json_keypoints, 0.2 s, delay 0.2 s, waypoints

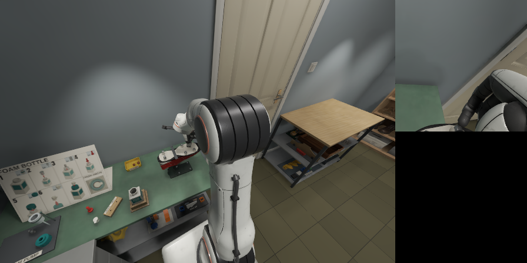R 599 -146 200, 0 -2 -100, 73 -68 1, 1, tips 24 50 155, 26 80 157, 9 64 90, -15 61 80, -31 60 72. Base. Camera 16 116 835, 67 -36 -65, -47 -88 0
{"arm": {"points": [599.0, -143.2, 320.2, 591.6, -138.5, 200.0, 606.7, -152.7, 200.3], "thumb": [24.2, 49.6, 154.9], "index": [25.9, 79.7, 156.6], "middle": [9.5, 63.6, 89.6], "ring": [-14.7, 60.5, 79.5], "little": [-31.5, 59.6, 72.1]}, "base": [0.0, 0.0, 0.000]}

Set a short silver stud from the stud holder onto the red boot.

{"arm": {"points": [595.7, -137.9, 319.5, 593.8, -134.7, 199.2, 600.4, -153.5, 200.2], "thumb": [25.3, 58.4, 151.0], "index": [26.9, 72.7, 153.3], "middle": [9.5, 63.4, 89.8], "ring": [-14.6, 60.6, 79.5], "little": [-30.6, 59.1, 72.4]}, "base": [0.2, -0.1, -0.001]}
